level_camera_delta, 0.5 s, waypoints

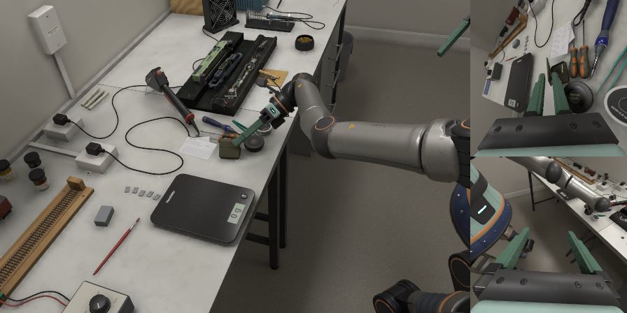R 483 532 863, -70 52 -49, -57 1 82, 80. L -44 749 860, -79 54 -30, 12 62 77, 14. Camera 796, -5 68 73, 100 7 0

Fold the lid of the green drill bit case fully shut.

R500500500 L516478497515500497500
